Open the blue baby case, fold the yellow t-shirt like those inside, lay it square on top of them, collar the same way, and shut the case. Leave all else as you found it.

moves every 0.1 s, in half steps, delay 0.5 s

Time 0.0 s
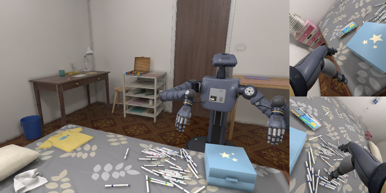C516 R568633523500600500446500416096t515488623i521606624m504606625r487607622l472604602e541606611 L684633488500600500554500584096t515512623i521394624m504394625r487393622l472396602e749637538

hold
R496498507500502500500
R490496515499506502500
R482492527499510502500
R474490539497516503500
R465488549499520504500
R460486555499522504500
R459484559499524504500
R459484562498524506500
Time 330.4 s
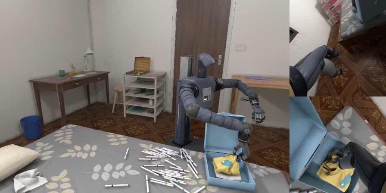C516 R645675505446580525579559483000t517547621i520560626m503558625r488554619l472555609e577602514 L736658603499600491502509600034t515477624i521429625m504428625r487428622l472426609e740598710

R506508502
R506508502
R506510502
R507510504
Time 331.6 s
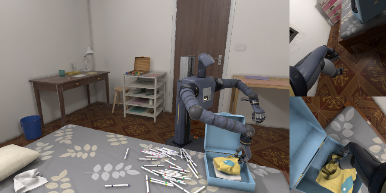C516 R649680506445580525579559483000t517547621i520560626m503558625r488554619l472555609e582605514 L736658603499600491502509600034t515477624i521429625m504428625r487428622l472426609e740598710

hold
hold
hold
R499496502497502500500t504528483i500476490m501490496r500500501l500501500
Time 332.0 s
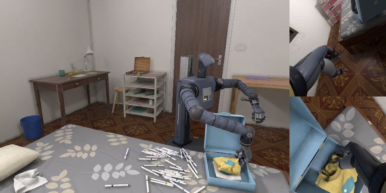C516 R649682506445580525579559483000t517547621i520560626m503558625r488554619l472555609e583606515 L736658603499600491502509600034t515477624i521429625m504428625r487428622l472426609e740598710

R496494502t501511495i500486495m501495498r500503502l500504500
R496494502t499490502i502499499m501503500r500509502l500507500
R496496502t499486503i503500499r500507501
R494496500t498478503i502507500m500510501r500510501l501508500
R494496500t499487502i501505501m500504501r500503500l500505500
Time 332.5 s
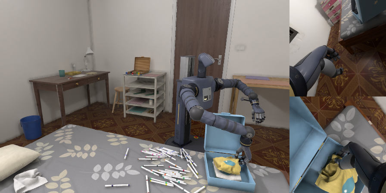C516 R649682507445580525579559482000t516547621i519561626m503558625r488554619l472555609e583606514 L736658603499600491502509600034t515477624i521429625m504428625r487428622l472426609e740598710

Rt500489500i500509500m500508500r500508500l500509500
R497498500t500496500i500505500l500508500
hold
Ri500501500
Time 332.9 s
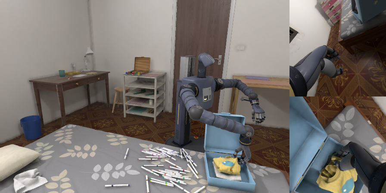C516 R648681507445580525578559482013t515533624i521562625m504562625r488563621l473562610e581605514 L736658603499600491502509600034t515477624i521429625m504428625r487428622l472426609e740598710

hold
hold
hold
hold
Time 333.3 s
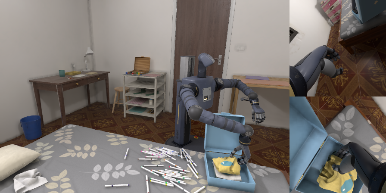C516 R648681507445580525578559482031t515524624i521570625m504570625r488571621l473573610e581605514 L736658603499600491502509600034t515477624i521429625m504428625r487428622l472426609e740598710

R502498501
R506498500500500497500
R507496498
R508496497498500496500e504490498
R513494498498500496500e503494500
R514492496500502494500e503500500
R511492496500502494500e497498500
R511492496498500493500
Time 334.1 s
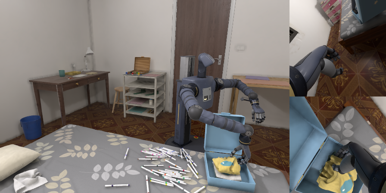C516 R649680507446581525579558482031t515524624i521570625m504570625r488571621l473573609e581605514 L736658603499600491502509600034t515477624i521429625m504428625r487428622l472426609e740598710

R510490498498500493500
R507490498498502493500
R506490500
R506488500498500496500
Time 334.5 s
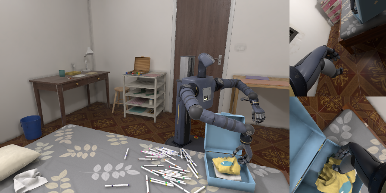C516 R652679506450583524581555480031t515524624i521570625m504570625r488571621l473573609e581604514 L736658603499600492502509600034t515477624i521429625m504428625r487428622l472426609e740598710

R506488500498500496500
R504488498498500496500
R504486498498500496500
R504484498500500494500
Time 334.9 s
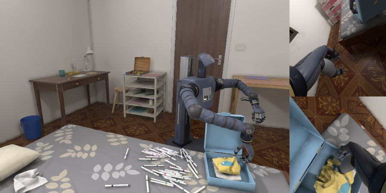C516 R653677506453585524583551479031t515524624i521570625m504570625r488571621l473573609e580603514 L736658603499600491502509600034t515477624i521429625m504428625r487428622l472426609e740598710

R503484500
R503484500500502497500
R503484500500502497500
R501486498498500496500
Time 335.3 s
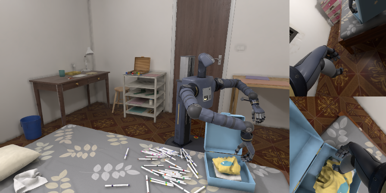C516 R654675505456587522585549479031t515524624i521570625m504570625r488571621l473573609e579603514 L736658603499600491502509600034t515477624i521429625m504428625r487428622l472426609e740598710

R500490500
R500492500
hold
hold
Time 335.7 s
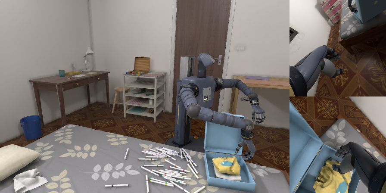C516 R655671505459588523586546478031t515524624i521570625m504570625r488571621l473573609e578601514 L736658603499600491502509600034t515477624i521429625m504428625r487428622l472426609e740598710

hold
R498498496498504499500
R496496489498508499500t500499500i500501500m500501500r500501500l500501500
R494492479496514499500
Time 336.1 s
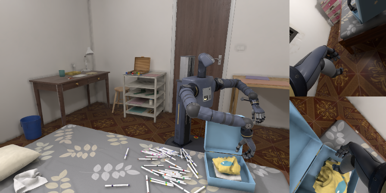C516 R656669505460589522587545478031t515524624i521570625m504570625r488571621l473573609e577601514 L736658603499600491502509600034t515477624i521429625m504428625r487428622l472426609e740598710

R494490473494518500500t500498500i500502500m500502500r500502500l500502500
R492488469492520501500r500501500
R489486467492522501500t501498500i500502500m500502500r500502500l500502500
R488486465490524499500r500501500e490482499
R488488463490524499500t500498500i500502500m500502500r500502500l500502500
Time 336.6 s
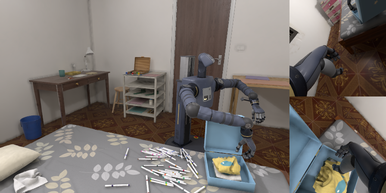C516 R655669503461589523586544474032t515523624i521570625m504571625r488571621l473573610e576600514 L736658603499600491502509600034t515477624i521429625m504428625r487428622l472426609e740598710

R486490464492524501500
R487492467492526501500t500498500i500502500m500502500r500502500l500502500
R487496467492526501500
R484498467492524501500t500498500
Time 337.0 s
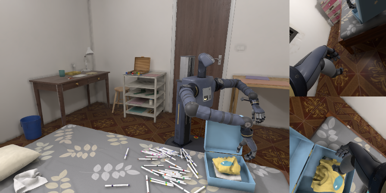C516 R653666497465591523580542458036t515521624i521572625m504573625r487573621l473575610e574598514 L736658603499600491502509600034t515477624i521429625m504428625r487428622l472426609e740598710

R482498466493524499500
R482498466496526499500i500501500m500501500r500501500l500501500
R482500469497526497500
R482502469498526496500t500499500i500501500r500501500
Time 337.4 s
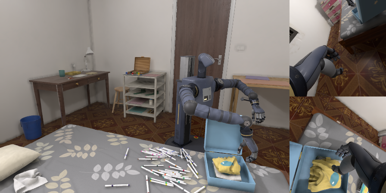C516 R651664489469592523571539441040t515520624i521574625m504575625r487575622l473577610e572596514 L736658603499600491502509600034t515477624i521429625m504428625r487428622l472426609e740598710

R481502467498526496500
R481502467500526497500t500499500i500501500m500501500r500501500l500501500
R481502467500526497500
R481502470497524497500t500499500r500501500
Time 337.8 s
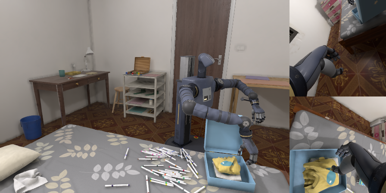C516 R647664482474593525558536427042t515518624i521575625m504576625r487576622l473578610e570596514 L736658603499600491502509600034t515477624i521429625m504428625r487428622l472426609e740598710

R480504469497526497500
R481506470500526497500t500499500i500501500r500501500l500501500
R483506471500522497500e500494500
R486506477498520499500e499496502
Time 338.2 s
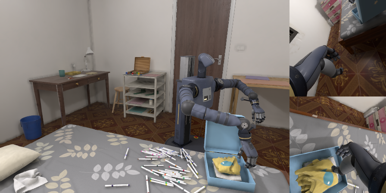C516 R644664475482594529544534417044t515517624i521576625m504577625r487577622l473579610e569597515 L736658603499600491502509600034t515477624i521429625m504428625r487428622l472426609e740598710

R489504482498516499500e500500500
R491506489498510499500
R495502493
R498498499500502500500
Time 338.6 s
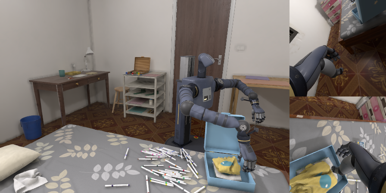C516 R640665468490595531528532410045t515517624i521577625m504577625r487578621l473580610e568597515 L736658603499600491502509600034t515477624i521429625m504428625r487428622l472426609e740598710

hold
hold
Rm500501500
R502504504
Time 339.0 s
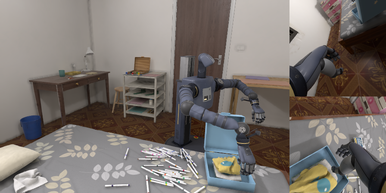C516 R638667465494595531519531407046t515516624i521577625m504577625r487578621l473580610e568597515 L736658603499600492502508600034t515477624i521429625m504428625r487428622l472426609e740599710

R502506510t500499500i500501500r500501500l500501500
R502506510
R501506508
R502506510
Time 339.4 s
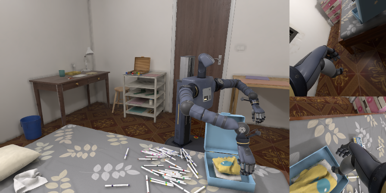C516 R637666465494595531518531407046t515516624i521577625m504577625r487578621l473580610e568597515 L736658603499600491502509600034t515477624i521429625m504428625r487428622l472426609e740599710

R502506510
R501506508t500499500m500501500
R501506508
R502506510
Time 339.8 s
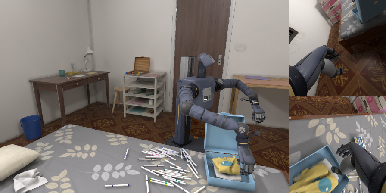C516 R638668467494595531519531407047t515516624i521578625m504578625r487579621l473581610e567598515 L736658603499600491502509600034t515477624i521429625m504428625r487428622l472426609e740599710

R502506510
R501508508
R501508508
R501508508t501499500i500501500m500501500r500501500l500501500
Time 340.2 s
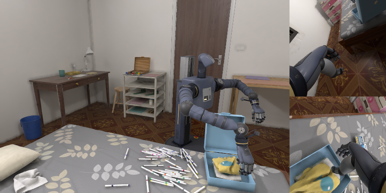C516 R638669469494595531519531407048t515515624i521578625m504579625r487579621l473581610e567598515 L736658603499600491502509600034t515477624i521429625m504428625r487428622l472426609e740599710

R501508508
R501508508t500499500
R501508508
R501508508
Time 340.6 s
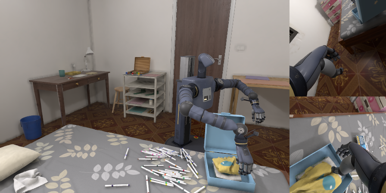C516 R639671471494595531519531407048t514515624i521578625m504579625r487579621l473581610e566599515 L736658603499600491502509600034t515477624i521429625m504428625r487428622l472426609e740599710

R502508510i500501500r500501500l500501500
R501508508
R502508507
R500508506
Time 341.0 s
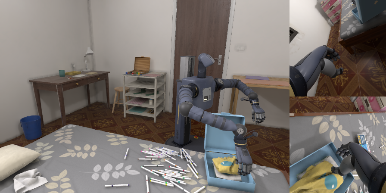C516 R639672472494595531519531407050t515514624i521579625m504580625r487580621l473582610e566599515 L736658603499600491502509600034t515477624i521429625m504428625r487428622l472426609e740599710

R501508508
R501510508
R501510508
R500510506
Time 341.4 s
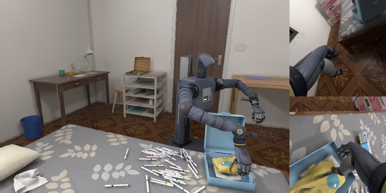C516 R639674474494595531518531407051t515514624i521580625m504580625r487580621l473583610e566600515 L736658603499600491502509600034t515477624i521429625m504428625r487428622l472426609e740599710

R500508506
R500508506
R499510507
R498510506
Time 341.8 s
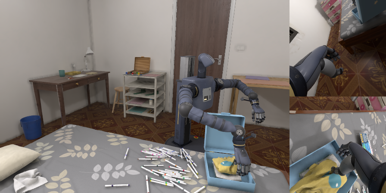C516 R639676476494595531518531407051t515514624i521580625m504580625r487580621l473583610e566601516 L736658603499600491502509600034t515477624i521429625m504428625r487428622l472426609e740599710

R499510504
R500510506
R500510506
R500510506
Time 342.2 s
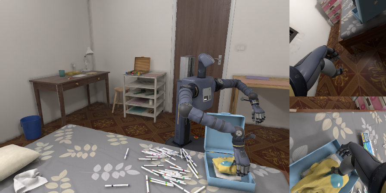C516 R639678477494595531519531407051t515514624i521580625m504580625r487580621l473583610e565602516 L736658603499600491502509600034t515477624i521429625m504428625r487428622l472426609e740599710

R499510504
R499510504
R499510504
R499510504
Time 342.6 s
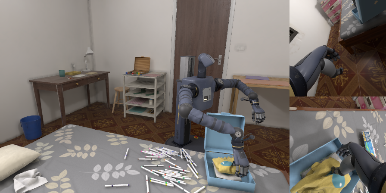C516 R639680478494595531518531407051t515514624i521580625m504580625r487580621l473583610e565602516 L736658603499600491502509600034t515477624i521429625m504428625r487428622l472426609e740599710

R499510504
R499512504
R499512504
R499510504
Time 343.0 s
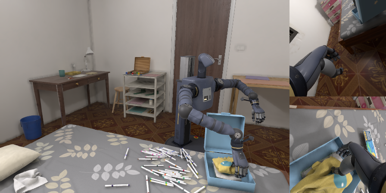C516 R639683479494595531518531407051t515514624i521580625m504580625r487580621l473583610e565603516 L736658603499600491502509600034t515477624i521429625m504428625r487428622l472426609e740599710

hold
R499508502500500500500t500499500
Ri499501500
R499504502
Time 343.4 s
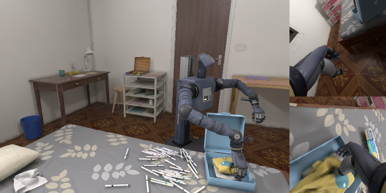C516 R639685480494595530519531407051t515514624i521580625m504580625r487580621l473583610e565604516 L736658603499600491502509600034t515477624i521429625m504428625r487428622l472426609e740599710

hold
R497502500500500500500t500502500i500499500r500494500l500495500
R496500502496500502500t501511499i500495500m500497500l500493500
R496500505492500501500t502521497i500489499m500494499r500495500e494490500
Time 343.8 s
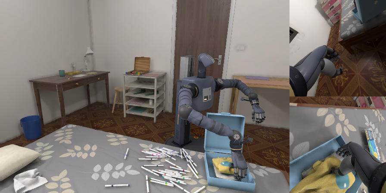C516 R639686480495595530519530407051t515513624i521579625m504580625r487580621l473583610e565605516 L736658603499600491502509600034t515477624i521429625m504428625r487428622l472426609e740599710

R499502504491500498500t503534491i500482497m500490498r500497500l500497500
R499502502491500498500t503530490i500482496m500489498r500495500l500495500
R499504502491500498500t499487503i500505501m500499501r500499500l500499500
R500502500491500498500t498482507i500507503r500497500l500497500
R500504503491500498500t498489505i500503502m500502501r500494500l500494500
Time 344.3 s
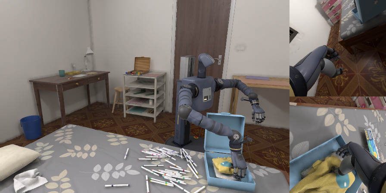C516 R638686481494596528519529406043t515519624i521576625m504578625r487575621l473577610e565605516 L736658603499600491502509600034t515477624i521429625m504428625r487428622l472426609e740599710

R500504503490500499500t500508498i500494499m500498499
R499504504492500501500t502519494i500489497m500494499r500495500l500495499
R500504503493500499500t502516495r500497500
Rt501507498i500497499m500498500
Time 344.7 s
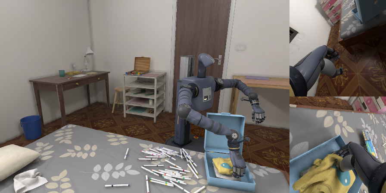C516 R638686481496598521519521404024t516531623i521569625m504571625r487572621l473574610e563604517 L736658603499600491502509600034t515477624i521429625m504428625r487428622l472426609e740598710

Rt500499501i500500501r500498500l500498500
Rt499496502i500501501r500498500
Rt500500501i500498500m500499500
R499504502t500503499i500496499m500498500r500498500l500498500
